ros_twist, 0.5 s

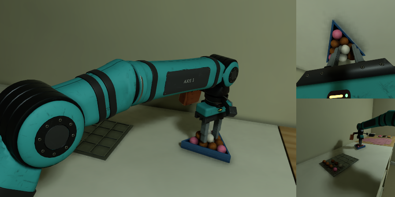R 956 -171 58, 0 0 -100, -92 39 0, 39. Camera 166 -444 558, 76 50 -42, 56 -83 5

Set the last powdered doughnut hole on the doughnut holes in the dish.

twist: {linear: {x: -0.019, y: 0.030, z: 0.054}, angular: {x: -0.01, y: 0.01, z: 0.02}}
gripper: {position: 0.039}
